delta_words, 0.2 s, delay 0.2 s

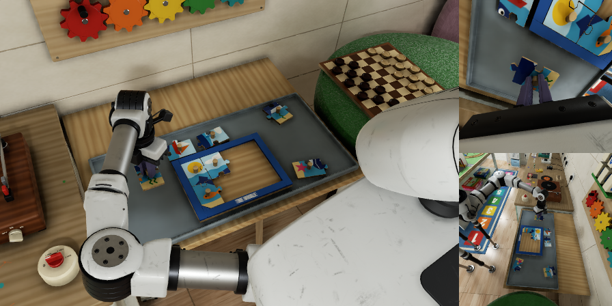R -191 832 642, 1 100 0, 90 -1 -44, 12. Base. Camera 1635, 1 76 65, 100 -2 0

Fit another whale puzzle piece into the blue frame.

R right 98 up 1 near 2 tipaway 0 close 12 B500500500
